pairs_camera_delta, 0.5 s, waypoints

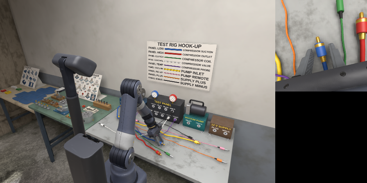R 159 357 1165, 44 89 10, -56 36 -75, 35. Base. Camera 1643, -3 -91 -41

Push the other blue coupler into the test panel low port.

position x=+0 y=+0 z=+1 grip=-35 | base forward=+0 left=+0 turn_left=+0.0
